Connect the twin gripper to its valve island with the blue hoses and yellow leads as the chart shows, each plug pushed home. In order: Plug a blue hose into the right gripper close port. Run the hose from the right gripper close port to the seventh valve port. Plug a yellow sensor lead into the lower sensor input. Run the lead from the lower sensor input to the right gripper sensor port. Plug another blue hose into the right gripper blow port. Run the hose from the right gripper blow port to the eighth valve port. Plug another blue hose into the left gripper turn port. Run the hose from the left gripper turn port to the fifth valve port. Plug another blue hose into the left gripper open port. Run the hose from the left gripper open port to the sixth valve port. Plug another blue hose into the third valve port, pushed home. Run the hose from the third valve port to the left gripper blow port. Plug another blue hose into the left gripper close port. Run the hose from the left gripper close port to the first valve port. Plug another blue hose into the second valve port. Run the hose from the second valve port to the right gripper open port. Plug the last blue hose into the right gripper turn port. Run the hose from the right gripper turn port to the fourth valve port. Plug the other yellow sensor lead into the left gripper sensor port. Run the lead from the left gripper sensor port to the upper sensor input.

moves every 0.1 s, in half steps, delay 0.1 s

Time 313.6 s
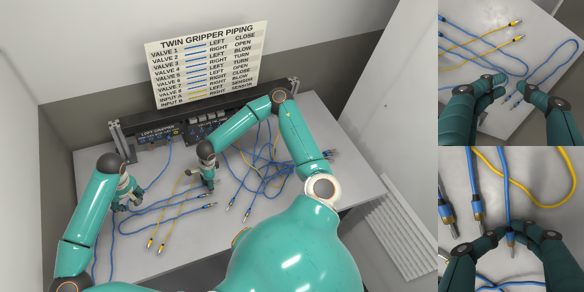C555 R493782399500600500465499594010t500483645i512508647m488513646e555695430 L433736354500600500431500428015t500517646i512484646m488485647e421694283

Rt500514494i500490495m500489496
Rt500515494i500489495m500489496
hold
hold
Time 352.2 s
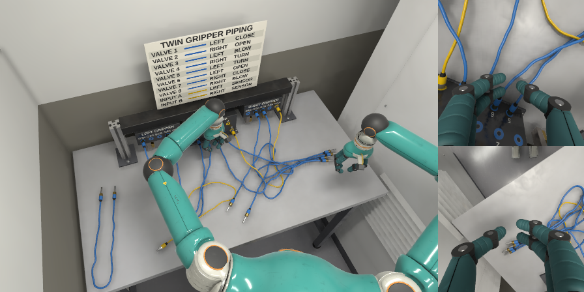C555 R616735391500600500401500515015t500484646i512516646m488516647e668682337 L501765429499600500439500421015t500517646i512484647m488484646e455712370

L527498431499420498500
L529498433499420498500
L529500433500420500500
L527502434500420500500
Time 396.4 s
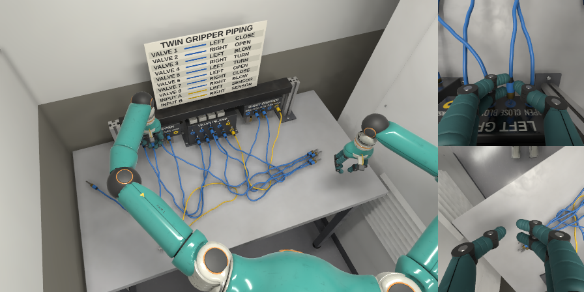C555 R616735391500600500401500515015t500484646i512516646m488516647e668683337 L440752425500600498404500472005t500511645i512490646m488488646e438697353

L490504527t500474485
L490506527
L493506522
hold
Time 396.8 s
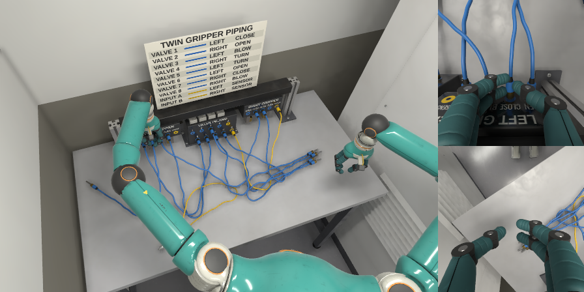C555 R616735390500600500401500515015t500484646i512516646m488516647e668683337 L438752428501600498404500472004t500510644i512490646m488487647e440698356

hold
L499504506
L499502498t500482490i500514493m500516492
L499500498t500495497i500503498m500506497
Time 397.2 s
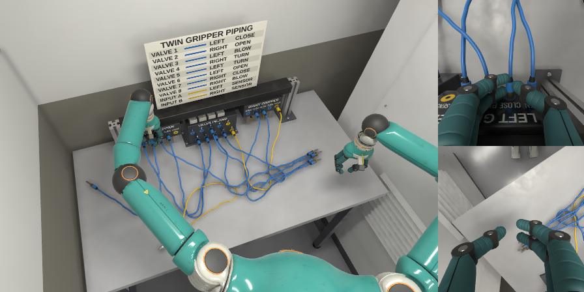C555 R616735391500600500401500515015t500484646i512516646m488516647e668683337 L438752428500600498404500472004t500510644i512490646m488487647e439698355

L500500500t500505501i500495501m500498500
L500498500t500507501i500495501m500497500
L502496496i500495501
L506488481t500504501i500497500
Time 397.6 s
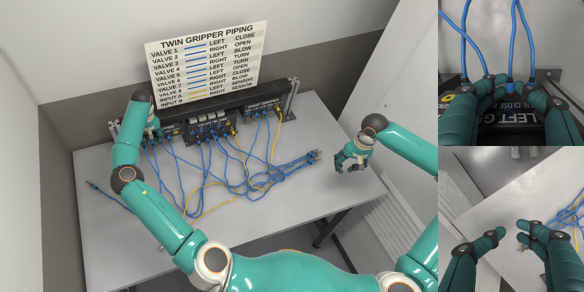C555 R616735391500600500401500515015t500484646i512516646m488516647e668683337 L438752428500600499404500472011t500514645i512487646m488485647e439698355

L508476467t500501501i500499500
L492462454500494500500
L470458448500486500500t500499500
L439472442500478500500m500501500
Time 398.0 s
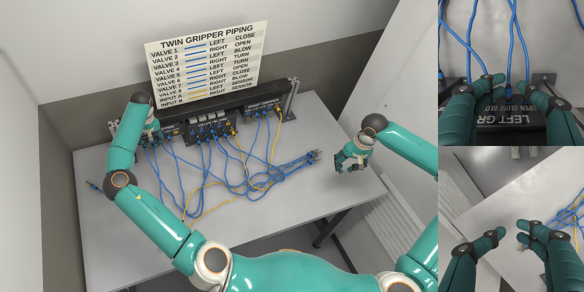C555 R616735391500600500401500515015t500484646i512516646m488516647e668683337 L438746420500600499405499469016t500517646i512484647m488484647e433694345

L414492438499472498500
L409506430500468500500
L412514425500466500500
L412524428500466500500
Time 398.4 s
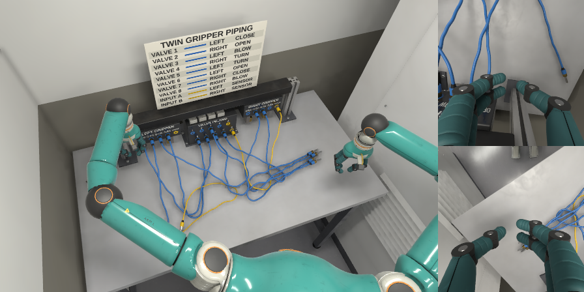C555 R616735391500600500401500515015t500484646i512516646m488516647e668683337 L423744408500600499412500452015t500517646i512484647m488485647e427693335

L409532437500466500500
L401538450501466502500
L398544464501468502500
L410560480498470501500
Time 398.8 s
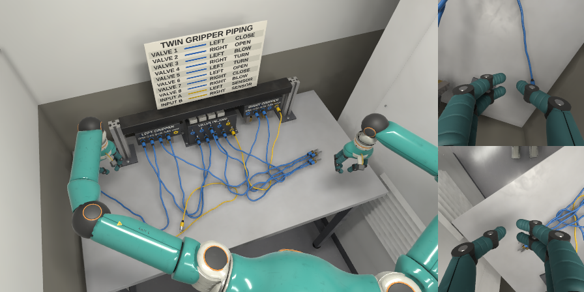C555 R616735391500600500401500515015t500484646i512516646m488516647e668683337 L400752394500600500430500429015t500517646i512484647m488485647e423693323

L424578493498474501500t500503500i500497500m500496500
L440582501501482502500t500505500i500495500m500494500
L453574504501488502500
L471558504e510524535
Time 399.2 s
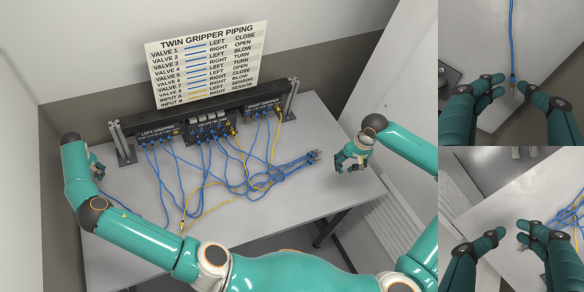C555 R616736391500600500401500515015t500484646i512516646m488516647e668683337 L384768393500600500443500418022t500520646i512481647m488481647e424699332

L482544503e509516526
L492522503501500502500
hold
hold
